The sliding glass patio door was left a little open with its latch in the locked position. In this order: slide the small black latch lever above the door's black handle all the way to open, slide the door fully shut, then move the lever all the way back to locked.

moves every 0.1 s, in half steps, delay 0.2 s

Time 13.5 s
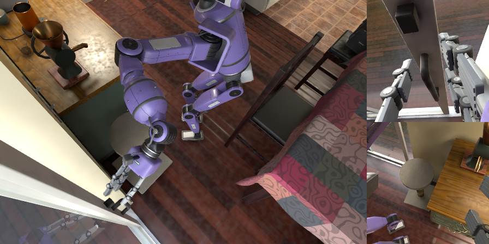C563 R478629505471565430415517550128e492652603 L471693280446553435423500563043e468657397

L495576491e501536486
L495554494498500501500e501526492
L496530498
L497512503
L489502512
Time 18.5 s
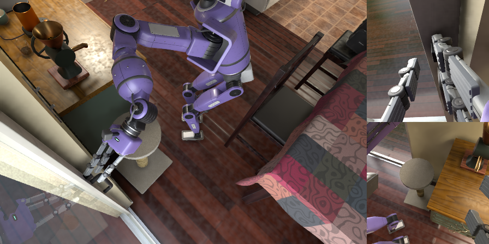C563 R478629506471565430415517550128e492652604 L452682296444548433423499563028e462647417

hold
L504514502
L509488508510502487540
L529474525507502489540e508466516
L551466543505500493540e509460526
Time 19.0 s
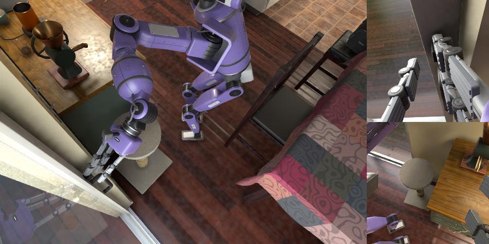C563 R478629505471566430415517550128e492652603 L453681296445552434423499563028e463645418

L568468560506500492540e510460528
L575474565511500491540
L572482565512500490540
L568484560512500490540
L555486551509500492540
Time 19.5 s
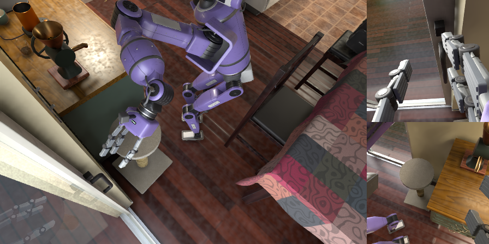C563 R478629505471566430415517550128e492652603 L470674311449560438423500563068e465635426

L541490536506500495540
L521496519503500497540e506486508
L504500505502500499533
hold
hold
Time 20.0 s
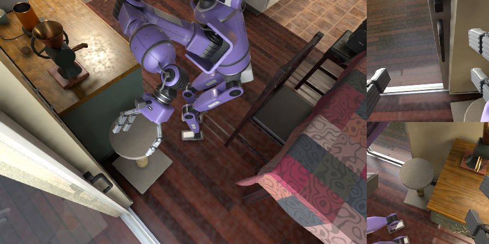C563 R478629505471565430415516550128e492652604 L479672320451564441423500563128e467631429

L500500500
hold
hold
hold
hold
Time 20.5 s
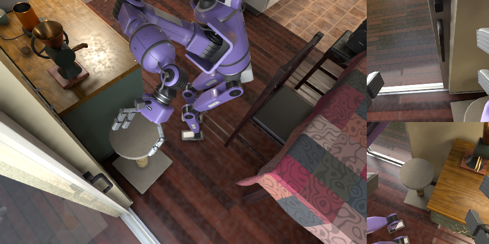C563 R478629505471565430415516550128e492652604 L479672320452564441423500563128e467631429

hold
hold
hold
hold
hold
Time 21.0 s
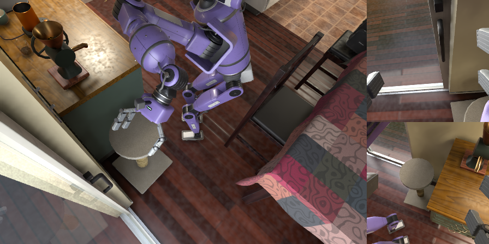C563 R478629505471565430415516550128e492652604 L479672320452564441423500563128e467631429

hold
hold
hold
hold
hold
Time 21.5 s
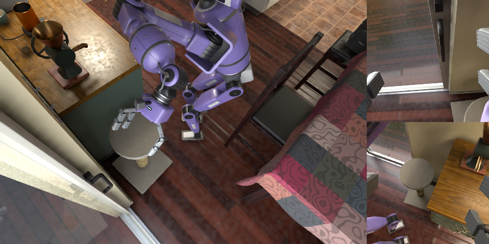C563 R478629505471565430415516550128e492652604 L479672320452564441423500563128e467631429

hold
hold
hold
hold
hold
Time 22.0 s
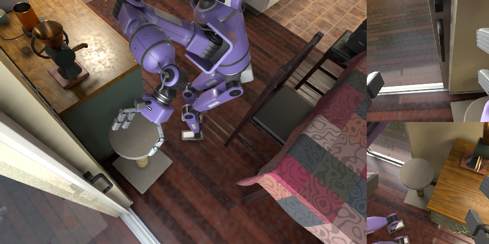C563 R478629505471565430415516550128e492652604 L479672320452564441423500563128e467631429

done
